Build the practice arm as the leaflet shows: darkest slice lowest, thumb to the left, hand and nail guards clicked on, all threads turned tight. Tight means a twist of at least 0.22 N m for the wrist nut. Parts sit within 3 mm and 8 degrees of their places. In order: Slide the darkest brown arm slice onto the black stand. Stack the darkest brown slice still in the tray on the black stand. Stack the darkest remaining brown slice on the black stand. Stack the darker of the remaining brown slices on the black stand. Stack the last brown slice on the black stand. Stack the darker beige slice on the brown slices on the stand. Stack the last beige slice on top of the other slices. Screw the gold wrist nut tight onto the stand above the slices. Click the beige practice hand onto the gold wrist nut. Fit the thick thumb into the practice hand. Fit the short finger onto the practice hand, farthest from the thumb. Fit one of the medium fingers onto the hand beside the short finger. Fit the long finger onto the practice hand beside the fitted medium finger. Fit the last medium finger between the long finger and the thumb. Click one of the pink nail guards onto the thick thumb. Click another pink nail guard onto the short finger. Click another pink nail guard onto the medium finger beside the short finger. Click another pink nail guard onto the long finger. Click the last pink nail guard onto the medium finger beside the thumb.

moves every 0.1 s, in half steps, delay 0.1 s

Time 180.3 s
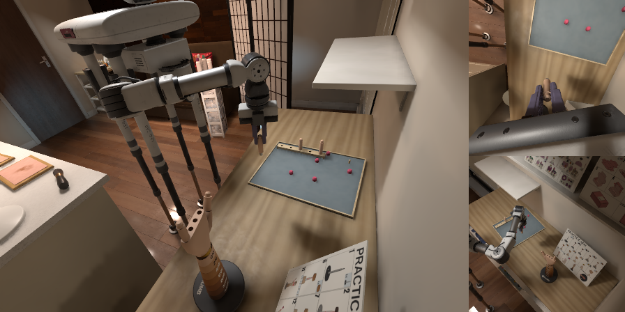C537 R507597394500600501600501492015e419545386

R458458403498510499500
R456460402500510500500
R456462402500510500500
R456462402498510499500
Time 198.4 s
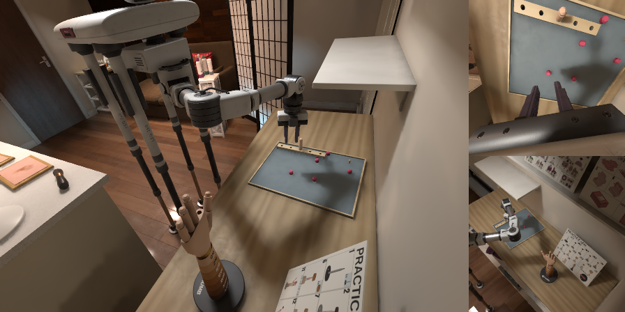C537 R543631442497600492600502492030e474562392

R557546588509494496500
R555542587507496497500
R549532578507496497500
R539524563
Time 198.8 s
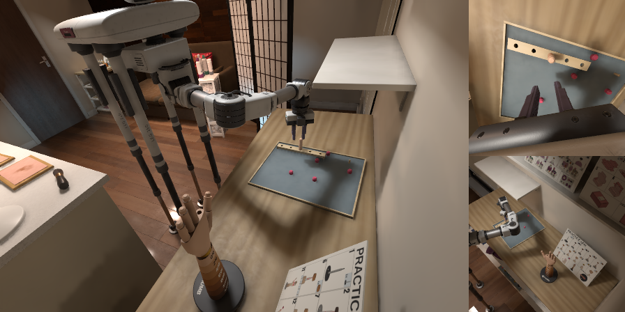C537 R555641461499600497600501496030e490569402

R523510535504498498500
R508504514
hold
hold
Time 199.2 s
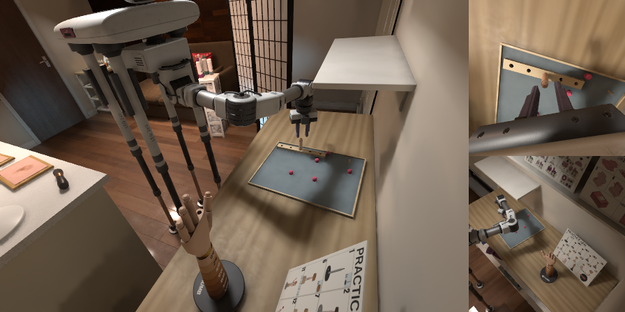C537 R561645470500600500600500497030e496572408

R496520500
R492540502
R495552501
R497546501
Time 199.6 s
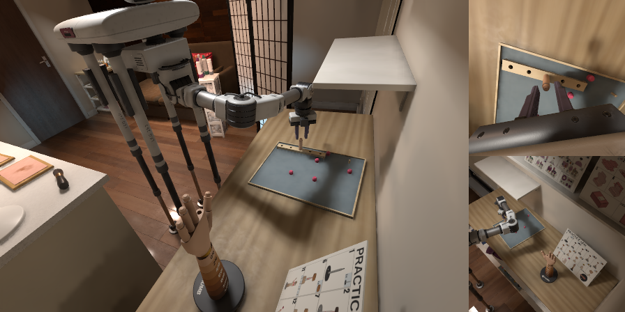C537 R560649470500600500600500498030e496574408

R500528500
R500510500
hold
R500500500502500501470
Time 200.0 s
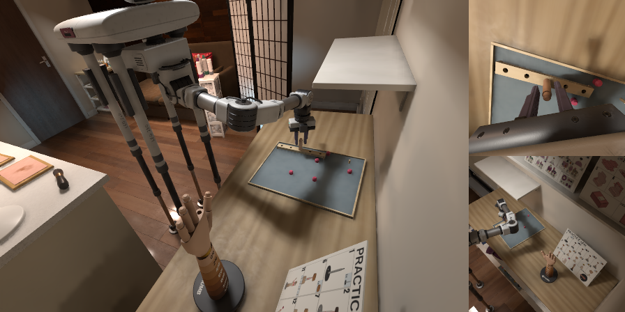C537 R560655470500600500600500498030e496577408

hold
R500500500500500500500
hold
hold
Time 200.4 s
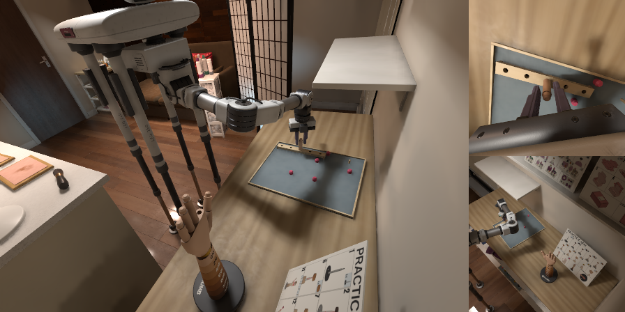C537 R560655470500600500600500497019e496577408

hold
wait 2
R500474500e498492496
R498448496e493478491
R485432479e480466479
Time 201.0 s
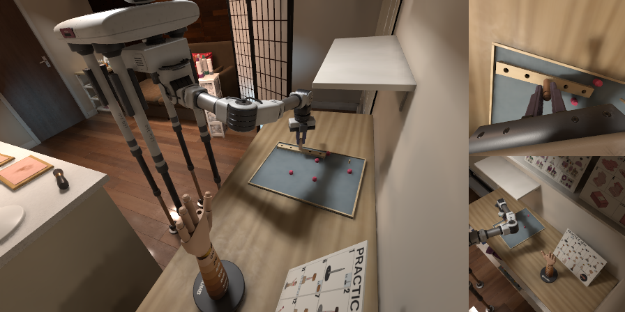C537 R560653470500600500600500498016e496577408

R469430458e460464462
R452436441
R441440432
R438444428499502502500
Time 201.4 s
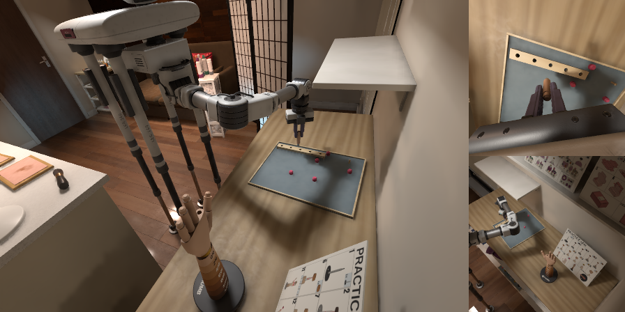C537 R554639463500600500600500498016e488570401

R434448428499504502500
R435450426500504500500
R433452425502504501500
R433452425501506503500
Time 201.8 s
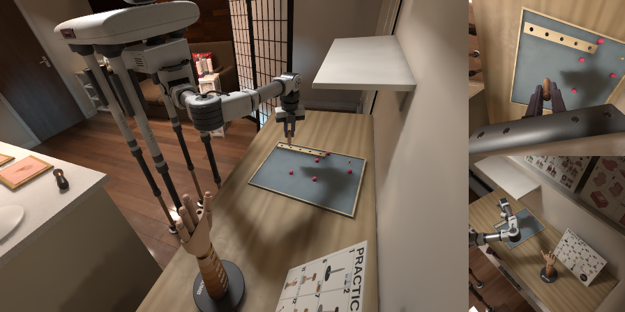C537 R540628447501600500600499496016e470563390

R434454423499506502500
R434454423500506500500
R432456422
R433456420499504502500
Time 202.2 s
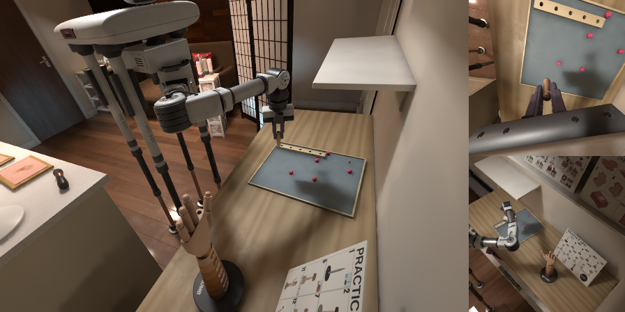C537 R526618432501600501600499491016e449558384

R435456421499506502500e404492496
R435456421500506500500
R435458421500506500500
R436460420499506502500
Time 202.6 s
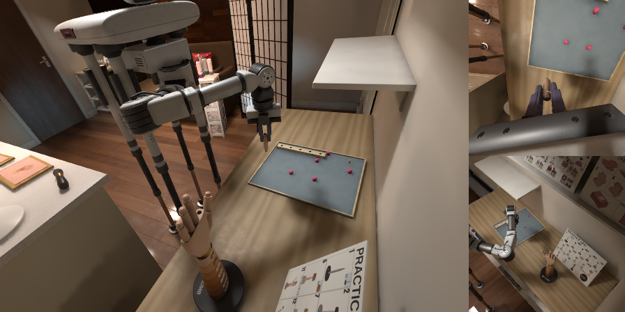C537 R512608415501600501599499488016e427556383

R436460420499506502500
R437460418
R437460418500504500500
R438460416500506500500e435472526
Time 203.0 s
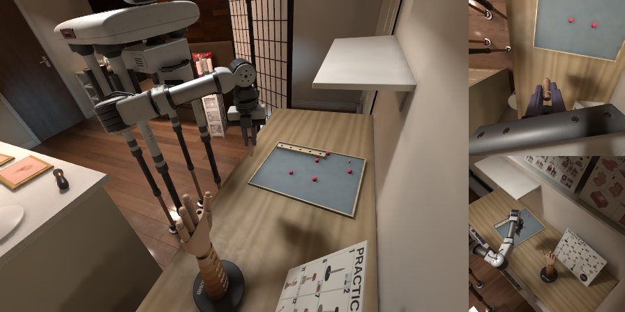C537 R499600398501600501599499484016e410554386

R438460416499506502500e442456531
R439460415499506502500e453464528
R442462414
R443464412500506500500
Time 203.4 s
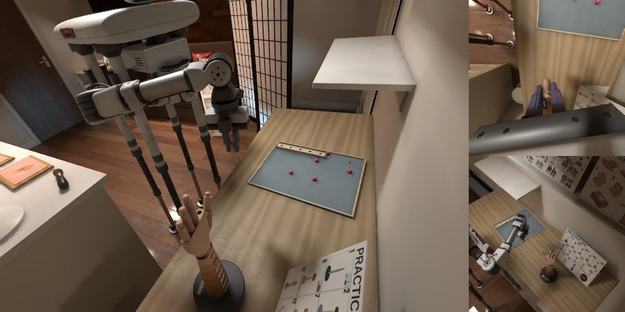C537 R486591380501600501598500480016e397548392

R446464412e477476519
R447464410499506502500e486460520
R451464407499506502500e497468512
R455466403497506501500
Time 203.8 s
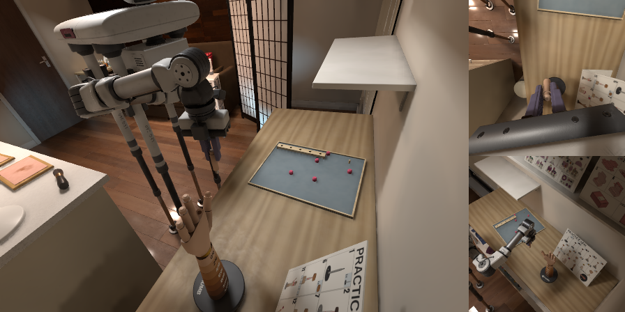C537 R474584362501600501597500477016e393544395

R462470400497504501500
R476472397497504501500
R489478398500506500500
R510490413
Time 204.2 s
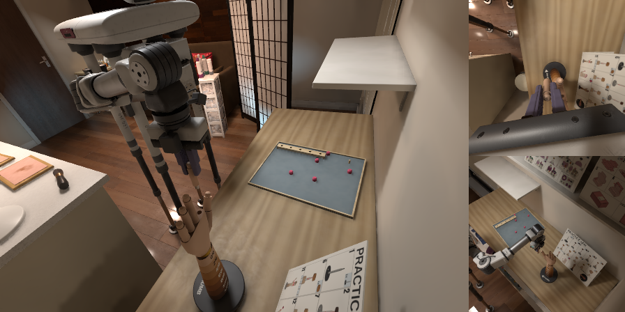C537 R466577341501600501596500473016e397541394

R526500434497504501500
R523502462
hold
hold
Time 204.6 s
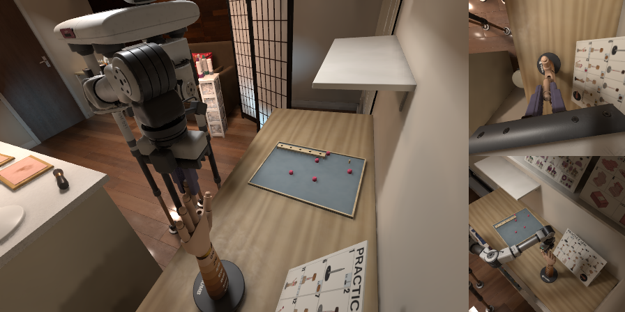C537 R469576327500600501596500470016e409541390

R502500501500500500500
hold
R503504499
R503510499
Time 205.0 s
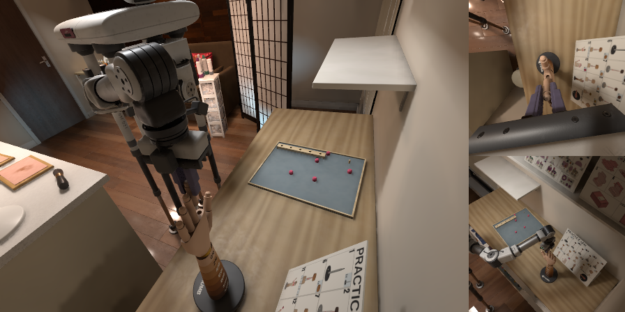C537 R469576326500600500596500471016e409541390

R505518499
R504522500
R503522499
R500524500
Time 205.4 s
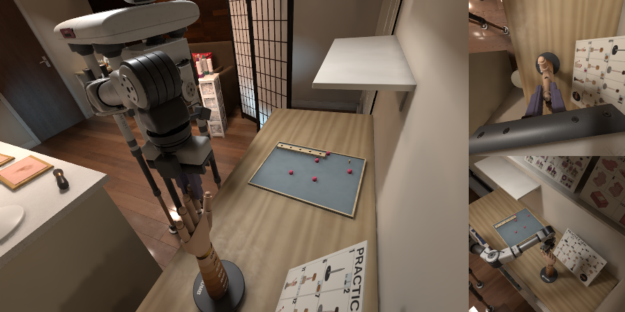C537 R470579326500600500596500470016e409543389

R500526500
R500520500
hold
hold
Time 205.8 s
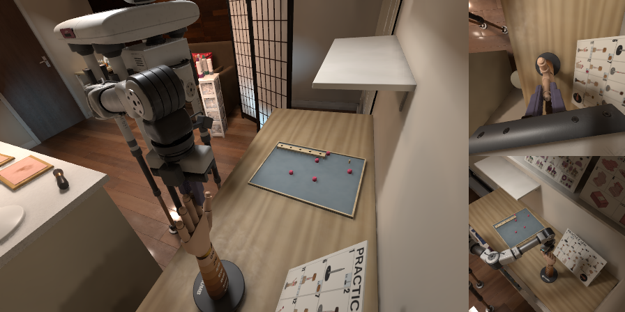C537 R470583326500600500596500470016e408545389

R502506501502500501511
hold
hold
hold
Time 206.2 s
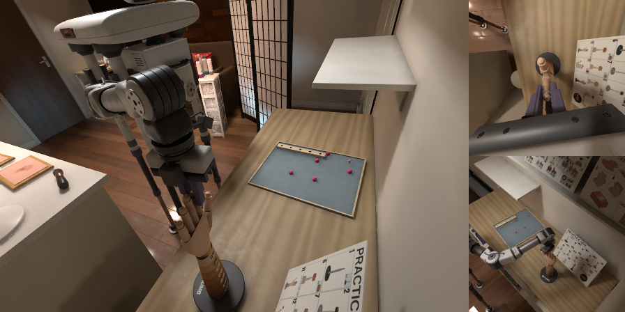C537 R470583326500600500596500470016e408545389

hold
R500498500
hold
hold
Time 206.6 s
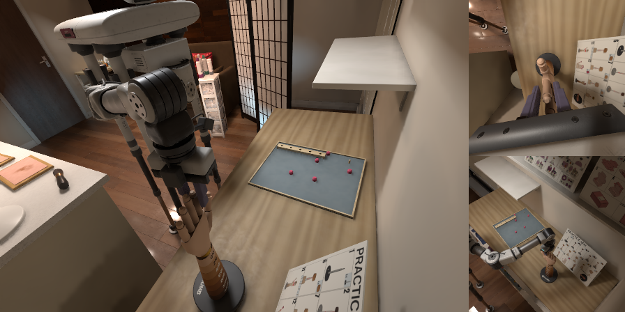C537 R470584326500600501596500470027e408545389

hold
R500466500
R505438503501500498505
R534442525504502498500
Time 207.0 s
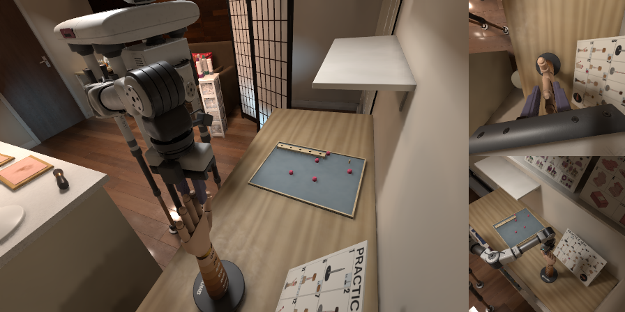C537 R470579326500600501596500470027e409544389

R563472547507504497500
R582506561508504495500
R583532564508504495500
R583546564510504495500
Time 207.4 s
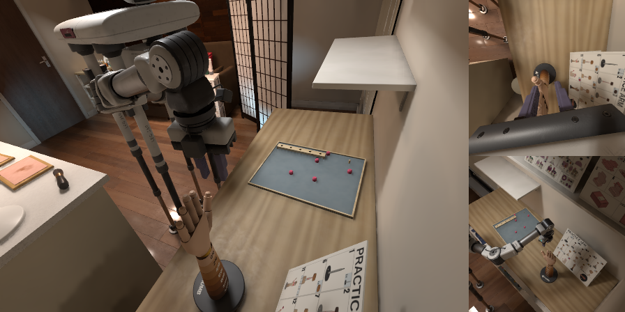C537 R483576336503600505595499468032e414541389

R581552563510504495500
R581554563510504495500
R581556560508504495500
R582556561508504495500
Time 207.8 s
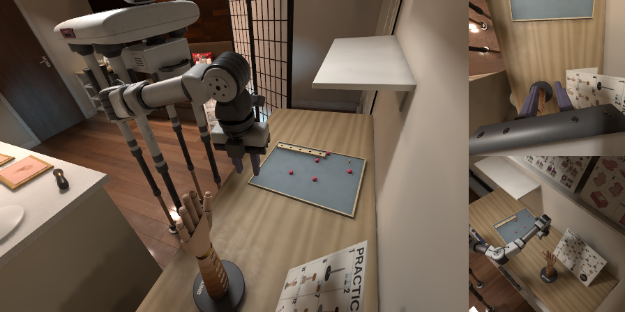C537 R500586349506599511594498465032e418547386

R580556562510504495500
R578558561510504495500
R579558559510504495500
R579558559508504495500
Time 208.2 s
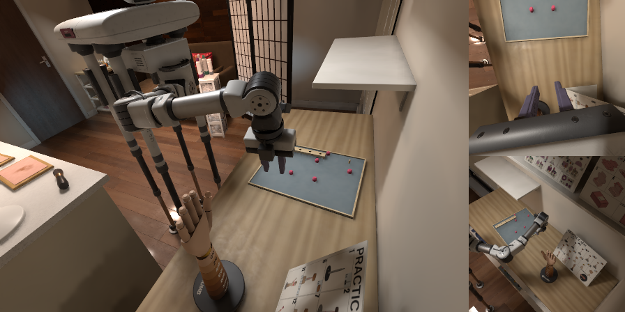C537 R517599362510598518593497462032e426553383

R579558559508504495500
R578558561508504495500
R577560558510504495500
R577560558510504495500
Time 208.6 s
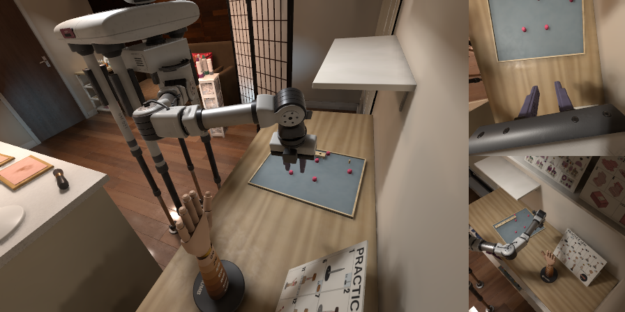C537 R534611375513596523591497459032e437561382

R579558559509504496500
R578558561508504495500
R579558559508504495500
R579558559509504496500
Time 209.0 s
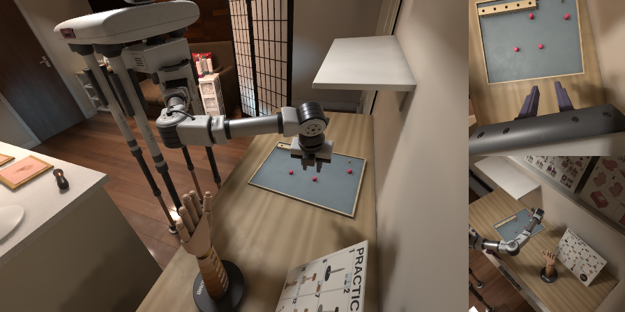C537 R550623387517594529590498456032e449569383

R579558559509504496500
R578558561510506495500
R578556561509506493500
R581554560508504495500
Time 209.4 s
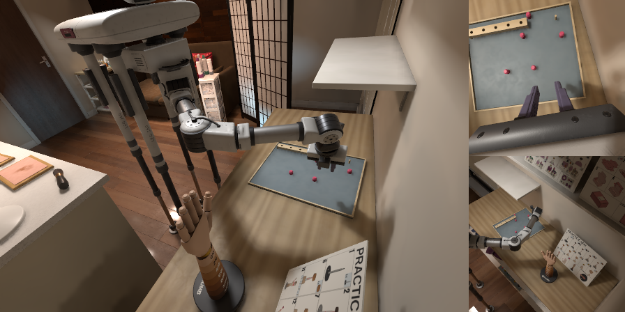C537 R567636400520591535588498453032e463577387

R581554560509504496500
R581554560509504496500
R581552560508504495500
R583546564508504495500
